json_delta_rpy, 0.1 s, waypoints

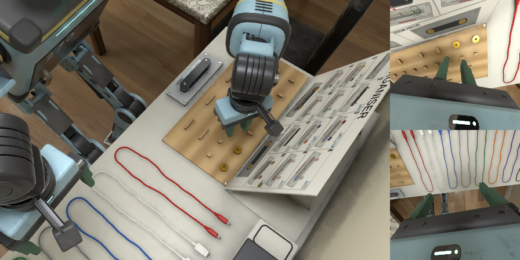R 426 -345 271, 0 1 -100, 0 -100 -1, 110. L 549 24 81, -1 0 -100, -57 -82 1, 28. Base. Camera 660 -363 813, -23 40 -89, 84 53 2

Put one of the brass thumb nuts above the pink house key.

{"right": {"position": {"x": -0.3, "y": 0.2, "z": 0.4}, "rotation": {"roll": -0.4, "pitch": 0.1, "yaw": -0.1}}, "left": {"position": {"x": 19.7, "y": -12.4, "z": -17.0}, "rotation": {"roll": -0.4, "pitch": -0.6, "yaw": 6.5}}, "base": {"forward": 0.6, "left": 0.0, "turn_left": 0.0}}
